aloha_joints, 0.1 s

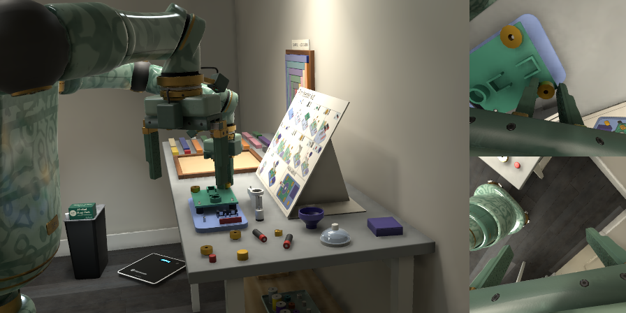R joints 112 43 -94 114 136 -110 43, 445 -172 216, 0 0 -100, 89 -46 0, 110. L joints 89 61 -96 101 110 -92 -144, 482 339 54, 0 0 -100, 53 85 -1, 28. Torso joints 287. Base. Camera 532 -935 414, -2 97 -22, 100 0 -5
[1.561, 1.064, -1.671, 1.757, 1.919, -1.600, -2.518, 0.26, 1.957, 0.752, -1.648, 1.988, 2.371, -1.922, 0.753, 1.00, 0.287, 0.000, 0.000, 0.000]

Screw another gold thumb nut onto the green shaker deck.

[1.589, 1.058, -1.710, 1.753, 1.918, -1.580, -2.071, 0.35, 1.952, 0.751, -1.648, 1.986, 2.366, -1.920, 0.751, 1.00, 0.289, 0.000, 0.000, 0.000]
